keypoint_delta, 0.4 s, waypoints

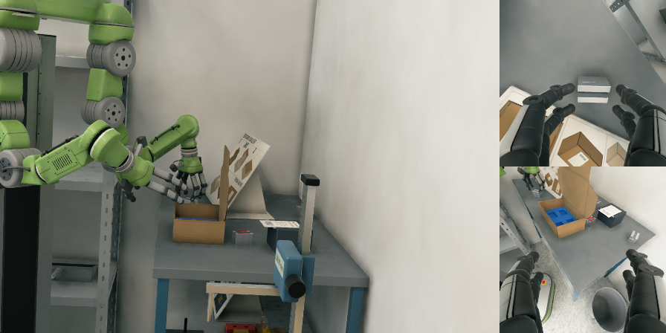R -208 341 1635, 45 57 69, 88 -13 -46, 126, tips 18 -74 147, 18 74 147, -18 74 147, -18 -74 147. L -168 483 2318, 13 98 13, -72 0 69, 61, tips 18 57 147, 18 -19 147, -18 -19 147, -18 57 147. Base. Camera 537, 1 15 99, 100 -8 0

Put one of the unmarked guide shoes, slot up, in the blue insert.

R500500500500500500500500500 L502521501495501503502502497t500500500i500500500m500500500r500500500 B500500500
